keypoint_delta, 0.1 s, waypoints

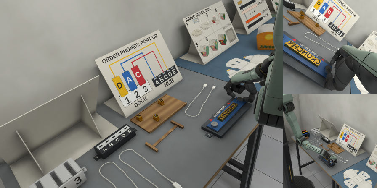R 348 632 804, -2 100 2, -68 -3 73, 19, tips 18 29 130, 23 81 130, 8 52 89, -14 49 80. Base. Camera 660, -8 56 83, 99 14 0

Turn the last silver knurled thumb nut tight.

R482501487496501501502501494t504502499i500501500m500500500r500500500
